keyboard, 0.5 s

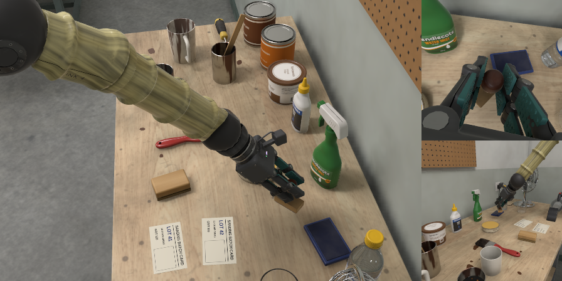R 139 845 663, 66 74 -8, -12 1 -99, 25. Camera 965, -3 72 69, 100 5 0

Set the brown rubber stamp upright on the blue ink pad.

> d77 f25 s60 e5 x25
